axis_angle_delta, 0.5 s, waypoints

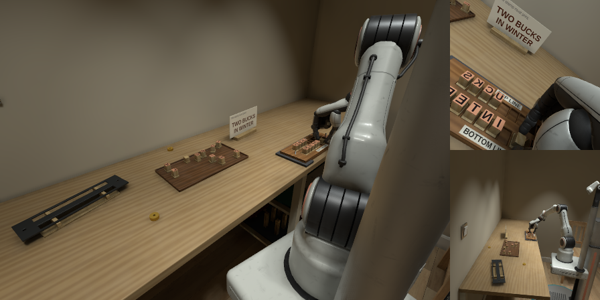R 443 -510 840, 1 1 -100, 99 14 1, 10, tips 21 45 176, 22 88 178, 9 64 89, -15 61 80, -31 59 73. Base. Camera -101 355 1264, 75 -48 -46, -54 -84 -2

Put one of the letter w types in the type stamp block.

position: 1.1 2.8 3.4; gripper: 2.4; thumb: 0.0 -1.1 0.0; index: -0.1 1.0 0.0; middle: 0.0 -0.2 1.1; ring: 0.1 -0.4 1.0; little: 0.0 -0.3 0.8
base: 0.0 0.0 0.0
